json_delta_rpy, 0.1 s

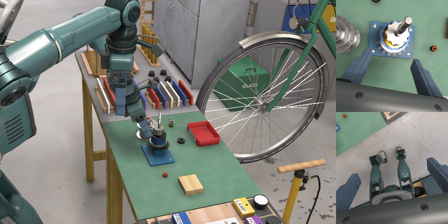R 402 -109 416, 0 0 -100, 0 -100 0, 110. L 475 211 120, 41 6 -91, 15 -99 0, 66. Base. Camera 430 -971 904, 8 85 -52, 100 -6 7

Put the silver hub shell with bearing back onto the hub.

{"left": {"position": {"x": 1.2, "y": 13.3, "z": 9.2}, "rotation": {"roll": -0.4, "pitch": 2.7, "yaw": 0.2}, "grip": 0.58}}
